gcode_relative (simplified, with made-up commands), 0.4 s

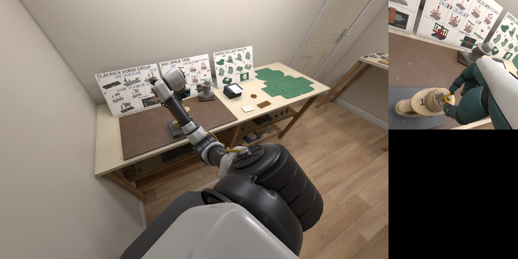R 510 -415 240, -1 0 -100, 62 -78 0, 11, tips 12 28 124, 15 64 126, 6 44 74, -10 40 66, -21 39 59. Base. Head -45 50. Camera 47 -59 694, 45 -45 -77, -71 -71 0

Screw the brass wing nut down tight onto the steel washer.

G91 G1 X-1.1 Y-0.6 Z0.1 A0.1 B0.1 C14.3 S15.2
M100 (thumb) 1.9 -11.4 0.5
M100 (index) -2.0 13.4 0.0
